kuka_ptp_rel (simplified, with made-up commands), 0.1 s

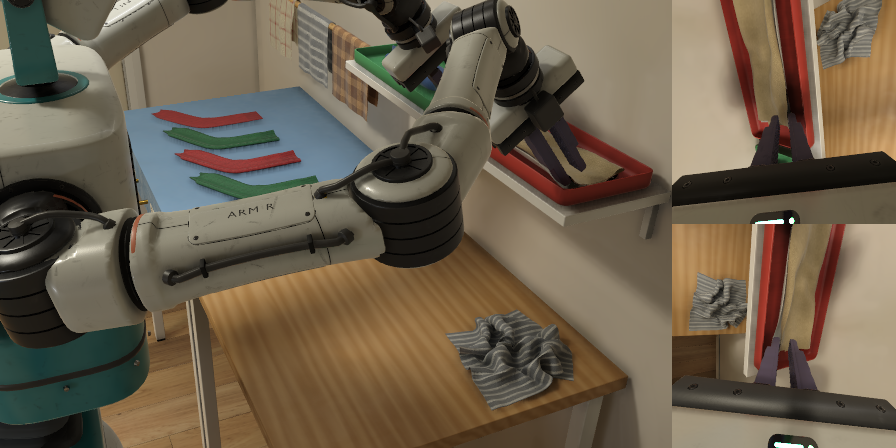R joints 102 21 -85 72 -110 75 -40, 696 -93 1122, 62 8 -78, 78 2 63, 16. L joints 113 25 -102 77 -100 67 -33, 688 129 1122, 63 -3 -78, -78 -2 -63, 16. Torso joints 370. Base. Camera 86 -823 1554, 31 81 -50, 93 -36 0

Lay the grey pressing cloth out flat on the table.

R: PTP_REL {A1 0.22, A2 0.03, A3 0.09, A4 0.08, A5 0.14, A6 0.24, A7 -0.02}
L: PTP_REL {A1 0.16, A2 0.28, A3 0.06, A4 0.33, A5 0.05, A6 0.13, A7 0.00}
